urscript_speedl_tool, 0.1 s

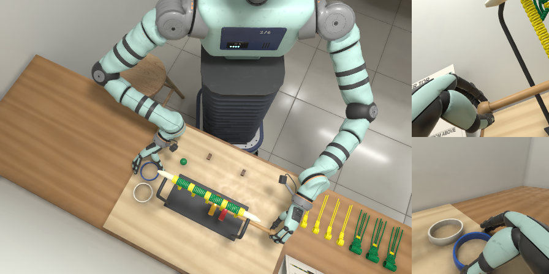R -211 1069 209, 0 69 -73, -100 -7 -6, 81, tips 13 -11 103, 18 89 104, 4 89 105. L 208 958 -8, -54 73 -42, 13 57 81, 18, tips 13 -25 104, 18 -55 105, 4 -55 105. Base. Camera 1895, 0 95 30, 100 0 0

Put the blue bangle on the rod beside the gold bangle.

speedl(in_tool([-0.012, -0.005, 0.008, 0.00, 0.00, 0.00]), a=5) # right
rq_move(0) # right
set_thumb([0.000, 0.000, 0.000]) # right
set_index([0.000, 0.000, 0.000]) # right
set_middle([0.000, 0.000, 0.000]) # right
speedl(in_tool([0.000, 0.000, 0.000, 0.00, 0.00, 0.00]), a=5) # left
rq_move(247) # left
set_thumb([0.000, 0.000, 0.000]) # left
set_index([0.000, 0.000, 0.000]) # left
set_middle([0.000, 0.000, 0.000]) # left
set_base([0.000, 0.000, 0.00])
